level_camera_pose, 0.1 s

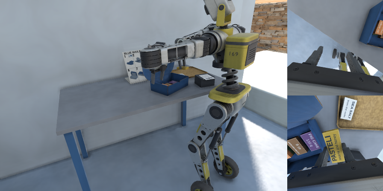R 297 444 1466, 13 99 -5, 78 -7 62, 39. L 55 392 1055, -12 99 12, 73 0 69, 70. Base. Camera 575, -3 42 91, 100 8 0
R574611617513599495578493562039 L514598514488599512573500569070 B500500500

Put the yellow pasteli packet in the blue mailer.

R564611606507600496575497566026
